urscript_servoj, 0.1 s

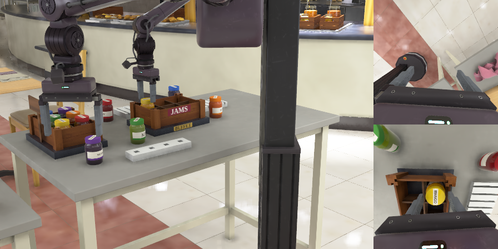R joints 83 79 -115 105 -59 -9 -115, 367 -403 114, 0 1 -100, 75 -66 0, 62. L joints 119 80 -129 107 -79 1 -156, 401 422 244, 0 0 -100, 100 -2 0, 110. Torso joints 903. Base. Camera 45 1484 586, 8 -95 -29, -100 -8 -2
servoj([1.4507, 1.3742, -2.0119, 1.8252, -1.0266, -0.1523, -2.0071]) # right
rq_move(112) # right
servoj([2.0710, 1.4036, -2.2468, 1.8610, -1.3724, 0.0251, -2.7279]) # left
rq_move(0) # left
set_torso([0.903])
set_base([0.000, 0.000, 0.0000])

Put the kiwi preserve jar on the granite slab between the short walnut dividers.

servoj([1.4821, 1.4012, -1.9843, 1.8627, -1.0877, -0.1485, -1.9930]) # right
set_base([0.000, 0.000, -0.0005])
